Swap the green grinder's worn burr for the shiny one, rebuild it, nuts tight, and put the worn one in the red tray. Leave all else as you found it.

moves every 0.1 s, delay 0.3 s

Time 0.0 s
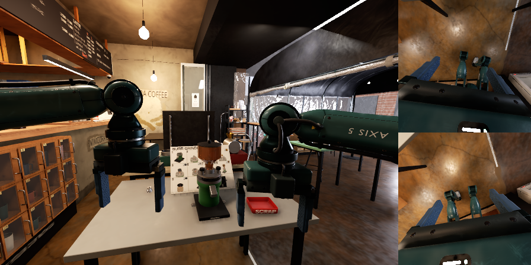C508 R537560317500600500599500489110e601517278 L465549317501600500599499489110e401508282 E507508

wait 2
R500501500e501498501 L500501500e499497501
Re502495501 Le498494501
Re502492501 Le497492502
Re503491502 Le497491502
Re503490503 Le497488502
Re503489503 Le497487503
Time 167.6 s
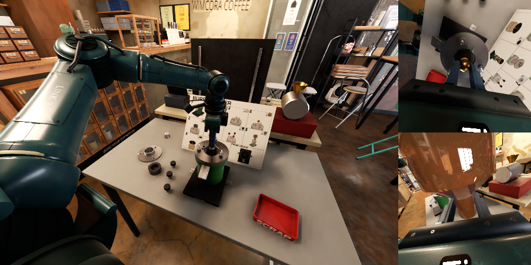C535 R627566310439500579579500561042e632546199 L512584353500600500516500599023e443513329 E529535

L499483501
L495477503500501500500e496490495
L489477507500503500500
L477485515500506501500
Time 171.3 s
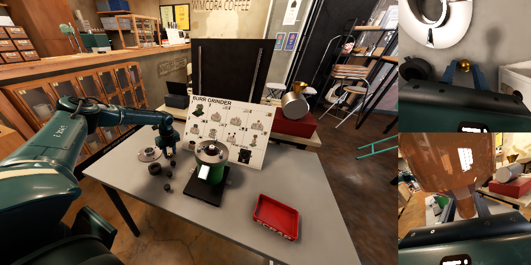C535 R627566310439500579579500561042e632546199 L462630386500600500575499566038e422544330 E529535

L504467498499509500500
L508462495499519500500e497484497
L513456492500528500500e498481497
L515452490500533500500e499482497
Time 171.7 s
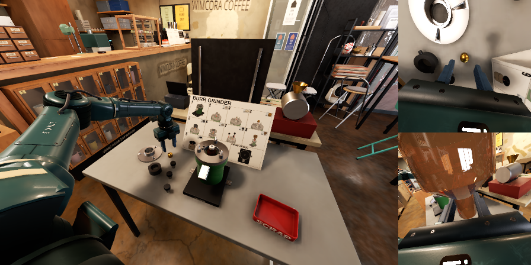C535 R627566310439500579579500561042e632546199 L462618385500600500577500564046e419540328 E529535

L516451489499536500500
L520453488499538500500
L525457485500540501500
L531464481500541501500
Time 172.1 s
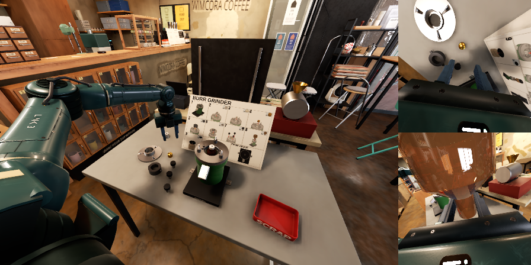C535 R627566310439500579579500561042e631546199 L467598382500600500595500531046e418532327 E529535

L536471477499542500500e515485503
L540480474499542500500e518487504
L542489472500540500500e522491506
L544496471499538500500e524493506
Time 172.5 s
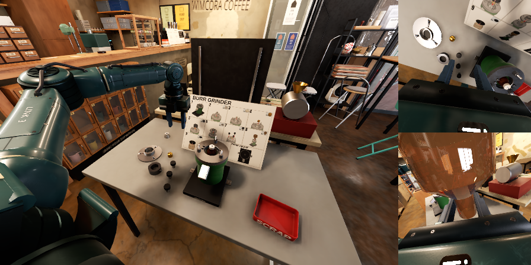C535 R627566310439500579579500561042e632546199 L478579375500600500596500471046e421526327 E529535

L544499472499536500500
L540501474499532500500
L533503478500527499500
L522510485500517499500
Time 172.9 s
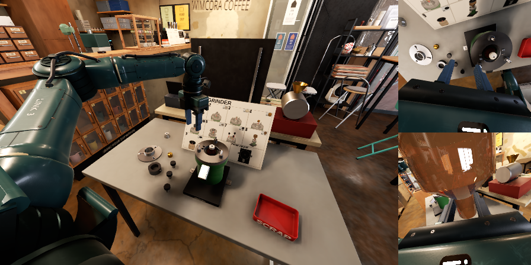C535 R627566310439500579579500561042e632546199 L497573363500600500561500420046e430521329 E529535

L511516492500508499500
L504518498500503500500
L500515500500501500500
L500509500
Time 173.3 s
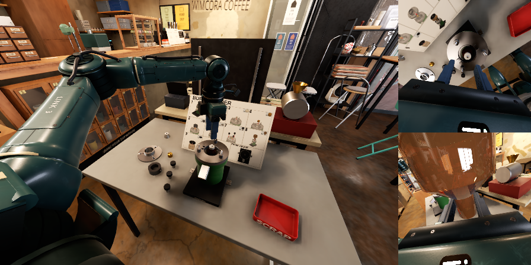C535 R627566310439500579579500561042e631546199 L511575354500600500525500403046e440522332 E529535

hold
hold
hold
hold
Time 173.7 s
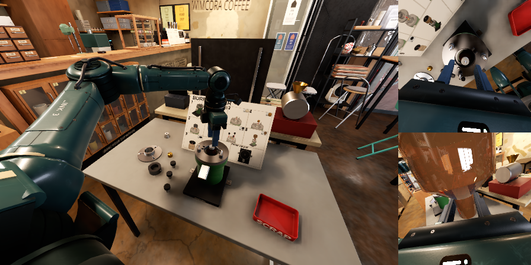C535 R627566310439500579579500561042e632546199 L512582354500600500522500402046e441525333 E529535

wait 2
L498507498500500500486
L498514497
L498517499e499504501
L499515500e500504501
L500508500e499501500
hold
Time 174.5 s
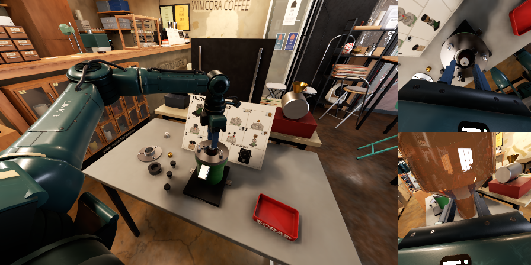C535 R627566310439500579579500561042e632546199 L512585353500600500522500402036e440526333 E529535

L500500499
hold
L500500500500500500477
hold
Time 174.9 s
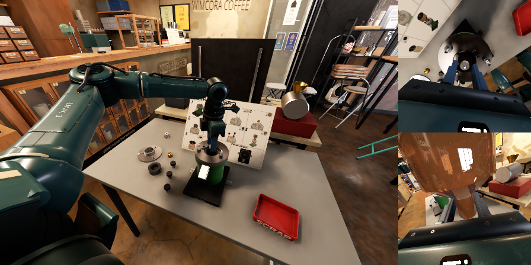C535 R627566310439500579579500561042e632546199 L512589353500600500522500402032e440527333 E529535

hold
hold
hold
hold
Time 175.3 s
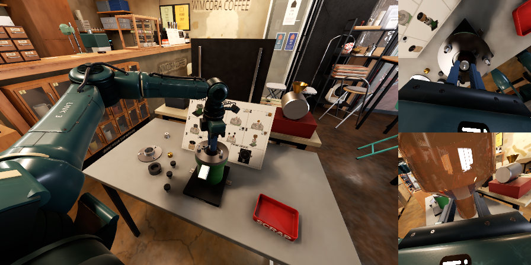C535 R627566310439500579579500561042e632546199 L512589353500600500522500402020e440527333 E529535

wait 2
L500492500
L500483500
L500475500
L499472501
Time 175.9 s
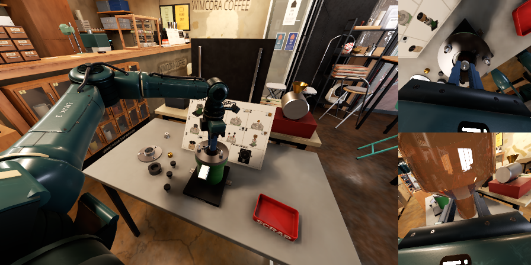C535 R627566310439500579579500561042e632546199 L512589353500600500522500402019e440527333 E529535

L493474505
L486480511
L476489519
L467497526e478502495
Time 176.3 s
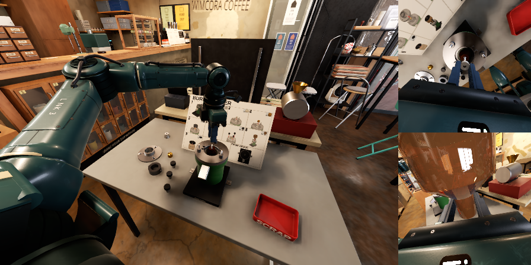C535 R627566310439500579579500561042e631546199 L511578353500600500522500402019e440523332 E529535

L461500530e478503495
L459501531e479505495
L459508531e481508496
L461516530
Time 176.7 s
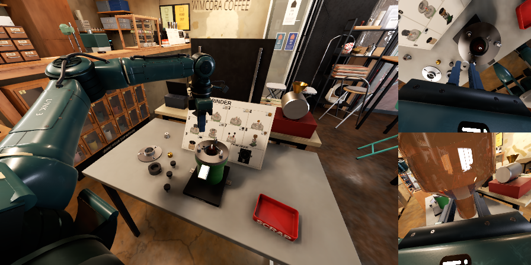C535 R627566310439500579579500561042e632546199 L499573362500600500522500402019e433523331 E529535

L468528525
L476539518
L485547510
L493550505e499515502
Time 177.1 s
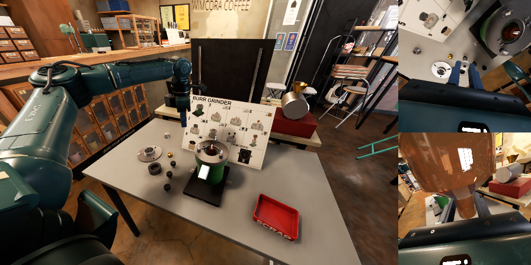C535 R627566310439500579579500561042e632546199 L482579375501600500522500402019e424526329 E529535

L497551502
L498548501500500500500
L498541500
L500532500
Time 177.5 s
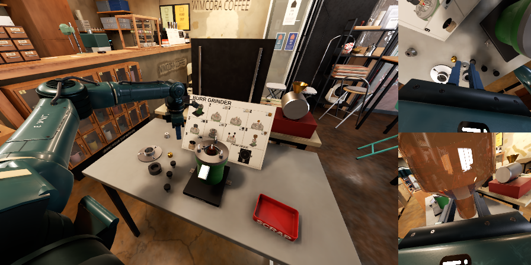C535 R627566310439500579579500561042e632546199 L476599380500600500522500402019e422534329 E529535

L500524499
L500520499
L500519500
L500520500e505504503
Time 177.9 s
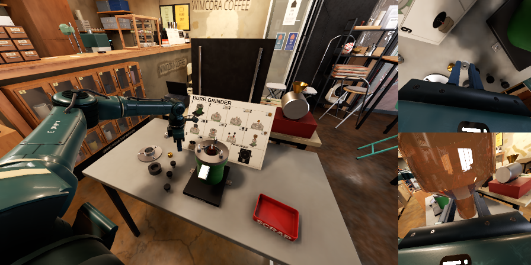C535 R627566310439500579579500561042e632546199 L476616380500600500522500402019e423541330 E529535

L500520500
L500518500
L500517499
L500514499
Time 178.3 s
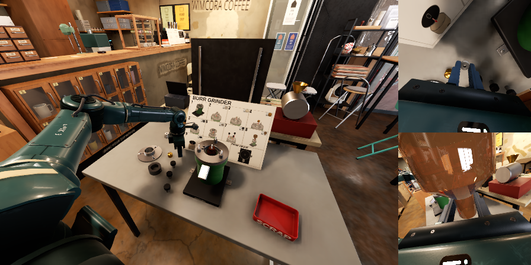C535 R627566310439500579579500561042e632546199 L476625380500600500522500402019e425544331 E529535

L500507500
L500502500500500500513
hold
hold
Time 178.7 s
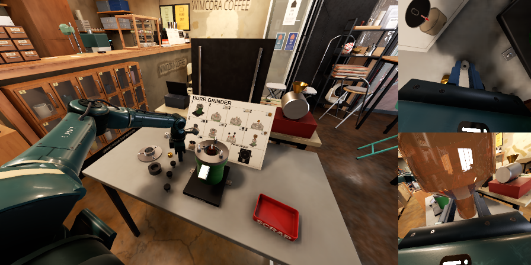C535 R627566310439500579579500561042e632546199 L476632380500600500522500402019e427547332 E529535

hold
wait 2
L500491500
L500482500
L500476501
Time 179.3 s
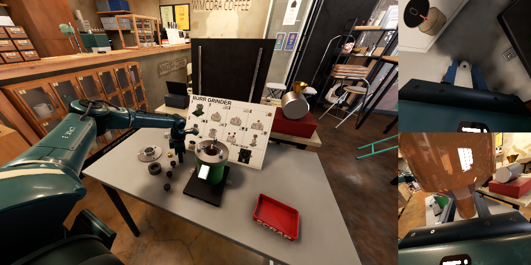C535 R627566310439500579579500561042e632546199 L476632380500600500522500402032e427547332 E529535

L500472501500500500518
L500470500
L500468500
L500463500e496485498
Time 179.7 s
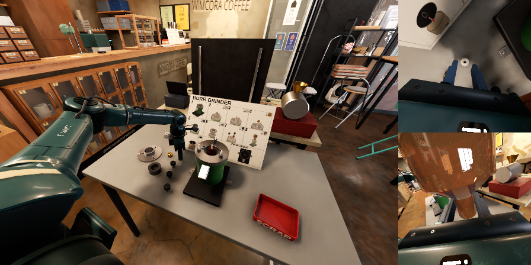C535 R627566310439500579579500561042e632546199 L476625380500600500522500402032e425545331 E529535

L501458500500501500500e496481497
L501453500e497481497
L502450499500501500500e498483497
L506449496e501483498
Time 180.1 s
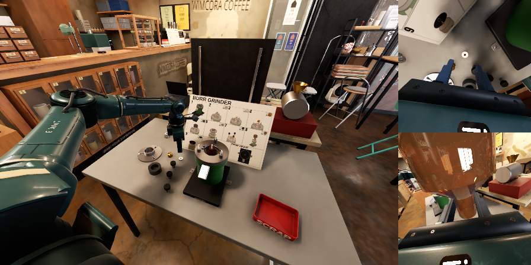C535 R627566310439500579579500561042e632546199 L476611380500600500522500402050e423539330 E529535

L511452492499502500500e505482499
L520458486
L529467479500502500500
L536480473
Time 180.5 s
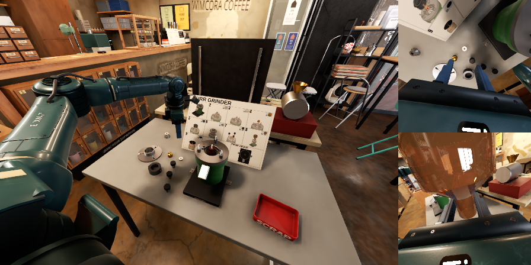C535 R627566310439500579579500561042e632546199 L477589379500600500520500402050e422531328 E529535

L540489471500501500500
L541496470500501500500e523491505
L540500470500501500500e524491504
L536502472499501500500e523494504
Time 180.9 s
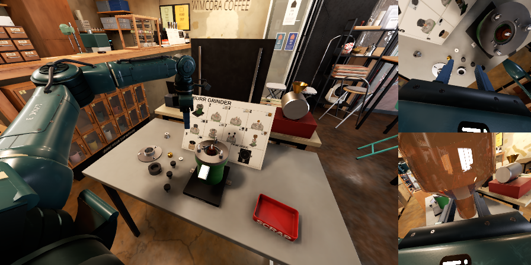C535 R627566310439500579579500561042e632546199 L489574370500600500517500402050e427525329 E529535

L530503477e520498504
L519510485500501499500e513501503
L509517493
L503518498
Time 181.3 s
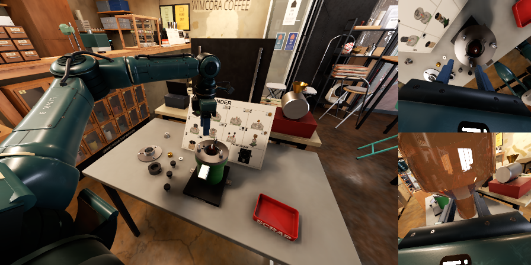C535 R627566310439500579579500561042e631546199 L507574358500600500516500401050e437522331 E529535

L501514500
L500508500
hold
hold
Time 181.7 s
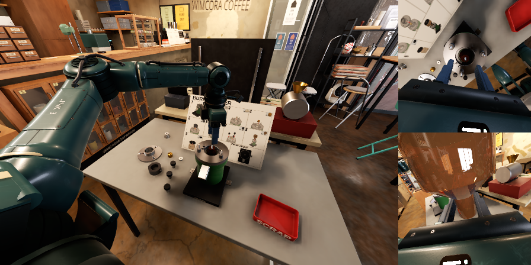C535 R627566310439500579579500561042e632546199 L512579354500600500515500401050e440523332 E529535

hold
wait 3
L499506499500500500486
L498512498
L498516499
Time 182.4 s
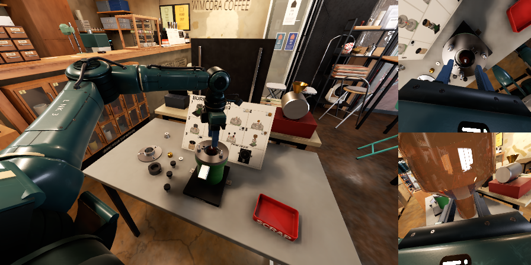C535 R627566310439500579579500561042e632546199 L512582354500600500515500401050e440524333 E529535

L499517500
L500515500
L500511499
L499506499
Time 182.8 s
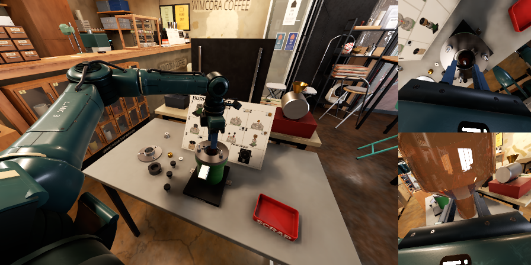C535 R627566310439500579579500561042e632546199 L512586353500600500515500401036e440526333 E529535

hold
L500500500
L500500500499500500478
hold
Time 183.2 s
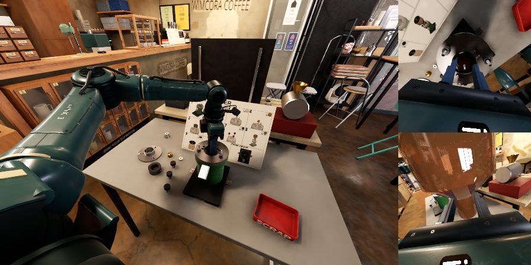C535 R627566310439500579579500561042e632546199 L512591353500600500515500401036e440529334 E529535

hold
hold
hold
hold
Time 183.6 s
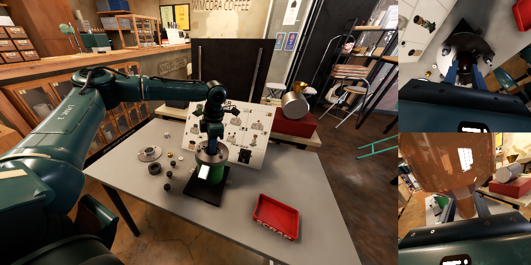C535 R627566310439500579579500561042e632546199 L512591353500600499515499401026e440529334 E529535

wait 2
L500491500
L500482500e501489498
L500474501
L501471500
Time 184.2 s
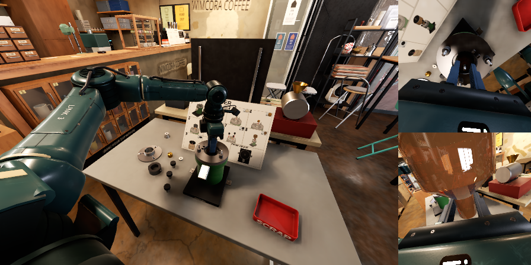C535 R627566310439500579579500561042e632546199 L511591353500600499515499401024e440529334 E529535

L503470498
L507473494
L518483486501501500500
L529493478e524491500
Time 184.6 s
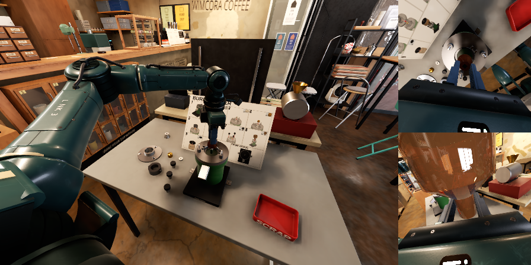C535 R627566310439500579579500561042e632546199 L512580353500600499515499401024e440524333 E529535

L536499471e531493500
L540500468e535494499
L541503467499501500500e538495497
L540507467e539498496
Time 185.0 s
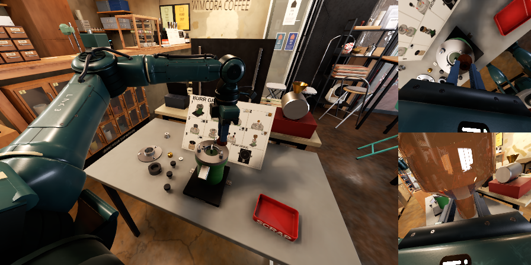C535 R627566310439500579579500561042e632546199 L521573346500600500514500401024e446520332 E529535

L539514469500501499500e538502495
L537520470500501499500
L534528472
L531534475500501499500
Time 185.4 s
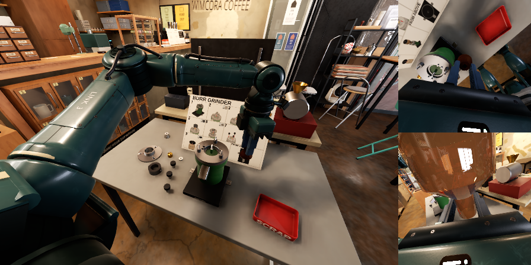C535 R627566310439500579579500561042e631546199 L539576332499600500513500401024e463518331 E529535

L527539478
L523541480500501500500e528520493
L522542482e528521491
L521540483500501499500e525523491
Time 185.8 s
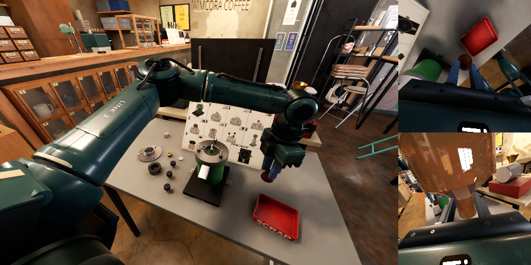C535 R627566310439500579579500561042e631546199 L554589320500600500512500401024e479523329 E529535

L516534487e520520492
L510527492e513515494
L504521496
L501515498
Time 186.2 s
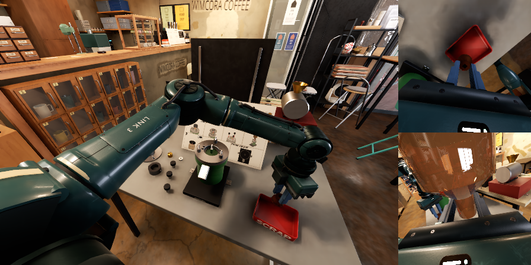C535 R627566310439500579579500561042e631546199 L564608313500600500511500401024e492533325 E529535

L500508499
L500502500
hold
hold
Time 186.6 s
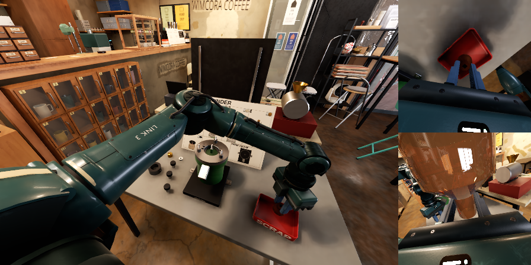C535 R627566310439500579579500561042e632546199 L566616311500600500511500401024e496539323 E529535

L499506499
L498512499
L498516500
L499517500
L500516499
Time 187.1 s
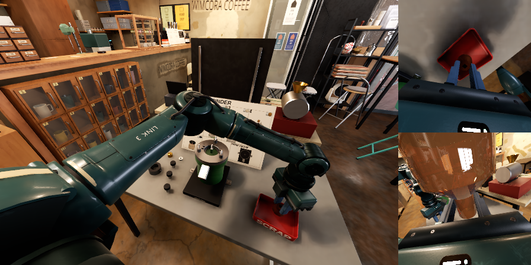C535 R627566310439500579579500561042e632546199 L566617311500600500511500401024e496540323 E529535

L499513499
L499506500
L500502500499500500512
hold
